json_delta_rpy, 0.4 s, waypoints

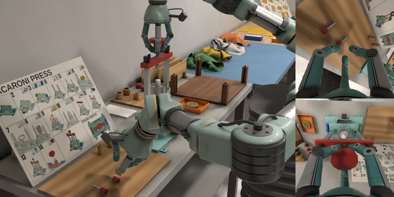R 548 49 315, 0 0 -100, 58 81 0, 20, tips 0 -19 146, 15 8 145, -16 8 145. L 515 393 73, 52 -18 -83, 79 -25 55, 26, tips 0 21 147, 18 -11 147, -18 -10 146. Base. Camera 102 1189 620, 36 -86 -37, -92 -39 0

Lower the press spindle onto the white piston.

{"right": {"position": {"x": -0.7, "y": -0.9, "z": 2.9}, "rotation": {"roll": 0.0, "pitch": -0.1, "yaw": -0.1}, "grip": 0.24, "thumb": {"thumb_x": 2.0, "thumb_y": 38.0, "thumb_z": -27.1}, "index": {"index_x": -38.9, "index_y": -27.1, "index_z": -41.0}, "middle": {"middle_x": 35.9, "middle_y": -25.0, "middle_z": -35.0}}, "left": {"position": {"x": -1.2, "y": 12.7, "z": -11.1}, "rotation": {"roll": 0.0, "pitch": -1.6, "yaw": -0.4}, "thumb": {"thumb_x": 0.0, "thumb_y": -0.6, "thumb_z": 0.0}, "index": {"index_x": 0.0, "index_y": 0.1, "index_z": 0.0}, "middle": {"middle_x": -0.1, "middle_y": 0.0, "middle_z": 0.0}}, "base": {"forward": -0.1, "left": 0.0, "turn_left": 0.0}}
